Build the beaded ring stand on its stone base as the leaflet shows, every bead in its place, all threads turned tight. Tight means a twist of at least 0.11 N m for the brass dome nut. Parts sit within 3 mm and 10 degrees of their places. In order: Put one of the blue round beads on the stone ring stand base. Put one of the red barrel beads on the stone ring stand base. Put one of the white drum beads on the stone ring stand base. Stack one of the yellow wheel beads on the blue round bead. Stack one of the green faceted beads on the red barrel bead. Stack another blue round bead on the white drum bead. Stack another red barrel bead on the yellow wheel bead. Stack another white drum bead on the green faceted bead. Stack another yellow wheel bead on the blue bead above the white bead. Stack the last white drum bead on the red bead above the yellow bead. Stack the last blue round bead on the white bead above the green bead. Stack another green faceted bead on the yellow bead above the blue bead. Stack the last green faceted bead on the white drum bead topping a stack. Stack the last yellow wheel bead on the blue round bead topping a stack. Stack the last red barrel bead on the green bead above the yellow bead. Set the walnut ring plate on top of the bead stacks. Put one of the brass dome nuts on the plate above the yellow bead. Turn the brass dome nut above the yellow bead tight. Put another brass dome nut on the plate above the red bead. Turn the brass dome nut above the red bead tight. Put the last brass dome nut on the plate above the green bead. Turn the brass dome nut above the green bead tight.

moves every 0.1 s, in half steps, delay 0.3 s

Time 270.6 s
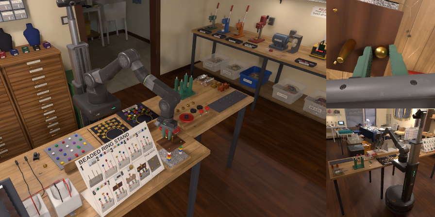C535 R506737519500600500402500521028e450641583

R498498500500384500500
R498498502500384500500
R498498502500384500500
R498498502500384500500
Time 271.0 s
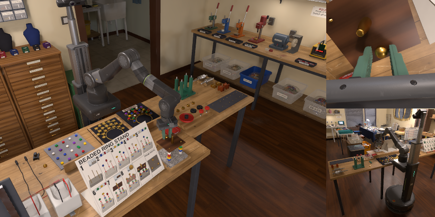C535 R506737519500600500416500446028e450641583

R498498500500386500500
R498498500500386500500
R498498502498384500500
R498498502498384500500
